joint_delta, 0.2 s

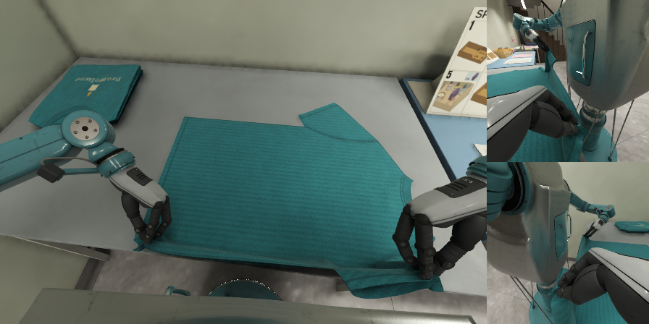R joints 54 87 -51 132 135 -81 -28, 213 -253 171, -67 4 -74, 12 99 -6, 0, tips 14 35 125, 22 48 125, 4 49 125. L joints 51 62 -58 118 118 -84 -32, 255 199 78, -65 4 -76, 6 100 0, 0, tips 12 -38 125, 22 -50 126, 4 -53 127. Torso joints 251. Base. Head 3 56. Camera 162 4 493, 56 3 -83, 5 -100 0

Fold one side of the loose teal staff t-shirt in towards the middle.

R507472506473494482510500t505539481i495475486m502488493 L505488499478505487497500t508459479i497524488m500515492 B500500500 E501500
